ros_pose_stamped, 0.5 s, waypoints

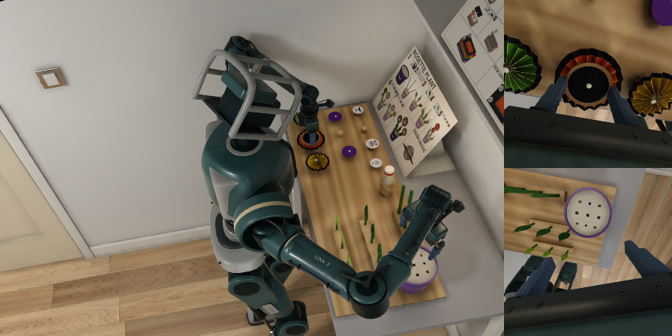R 448 -257 301, -5 10 -99, 36 -92 -11, 110. L 294 411 69, 1 0 -100, -1 -100 0, 65. Base. Camera 5 -1004 1609, 2 65 -76, 98 -15 -10
right_pose: {position: {x: 0.4484, y: -0.2569, z: 0.3013}, orientation: {x: -0.981, y: -0.186, z: 0.014, w: 0.055}}
right_gripper: {position: 0.1100}
left_pose: {position: {x: 0.2944, y: 0.4108, z: 0.0692}, orientation: {x: 1.000, y: -0.005, z: 0.005, w: 0.001}}
left_gripper: {position: 0.0654}
base: {forward: 0.0000, left: 0.0000, turn_left: 0.000}

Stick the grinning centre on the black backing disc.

right_pose: {position: {x: 0.4487, y: -0.2567, z: 0.3007}, orientation: {x: -0.981, y: -0.186, z: 0.014, w: 0.055}}
left_pose: {position: {x: 0.3301, y: 0.4009, z: 0.0851}, orientation: {x: 1.000, y: -0.005, z: 0.001, w: 0.002}}
base: {forward: -0.0005, left: 0.0001, turn_left: 0.000}
